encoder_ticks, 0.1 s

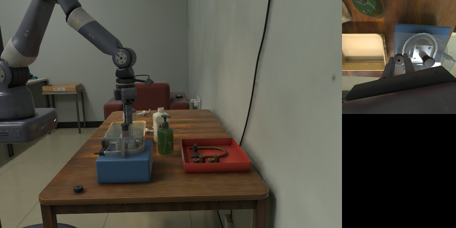R joints 10 43 88 0 50 -30, 514 -82 172, 0 0 -100, 33 -94 0, 26. Torso joints 537. Base. Camera 650 -1049 414, 2 97 -23, 100 -3 -2
2165,2532,3046,2050,2614,1712,26,537,0,0,2048

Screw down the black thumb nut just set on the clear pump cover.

2164,2532,3047,2050,2613,2031,0,537,0,0,2048
